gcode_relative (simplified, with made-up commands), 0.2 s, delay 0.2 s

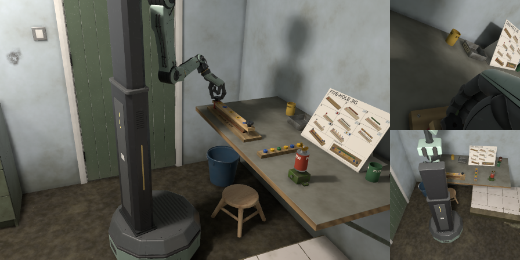R 516 105 93, 2 -1 -100, 59 -81 2, 30, tips 17 29 148, 31 79 150, 8 79 149, -13 52 68. Base. Camera -722 -1588 854, 48 76 -43, 85 -53 2

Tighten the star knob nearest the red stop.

G91 G1 X-0.1 Y0.4 Z0.4 A0.0 B-0.1 C-15.7 S12.3
M100 (thumb) 2.6 0.8 -0.2
